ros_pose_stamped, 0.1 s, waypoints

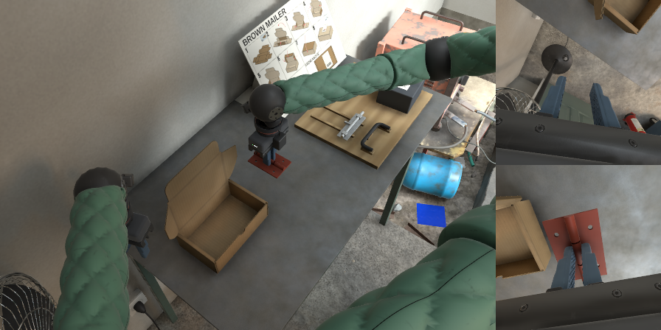R 665 180 129, 0 0 -100, 17 -99 0, 11. L 628 606 230, -3 -1 -100, -87 -49 3, 35. Camera 125 673 1041, 49 -38 -79, -67 -74 -6
right_pose: {position: {x: 0.6650, y: 0.1800, z: 0.1291}, orientation: {x: -0.996, y: -0.084, z: -0.002, w: 0.001}}
right_gripper: {position: 0.0112}
left_pose: {position: {x: 0.6275, y: 0.6061, z: 0.2299}, orientation: {x: 0.863, y: -0.505, z: -0.010, w: 0.010}}
left_gripper: {position: 0.0352}

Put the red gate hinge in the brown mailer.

right_pose: {position: {x: 0.6620, y: 0.2365, z: 0.1291}, orientation: {x: -0.995, y: -0.098, z: -0.001, w: 0.001}}
right_gripper: {position: 0.0002}
left_pose: {position: {x: 0.6273, y: 0.6059, z: 0.2300}, orientation: {x: 0.863, y: -0.505, z: -0.011, w: 0.010}}
